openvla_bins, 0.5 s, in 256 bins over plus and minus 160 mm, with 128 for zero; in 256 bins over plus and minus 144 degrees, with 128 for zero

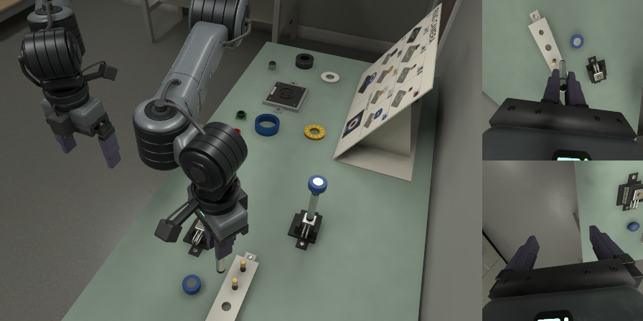R -288 -17 733, 0 70 72, 92 28 -26, 94. L -36 141 639, 0 71 71, -57 -58 58, 15. Base. Camera 1563, 0 -70 -72

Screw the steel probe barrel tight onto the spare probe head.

128 128 128 128 128 128 255 110 74 185 128 103 102 21 128 128 128
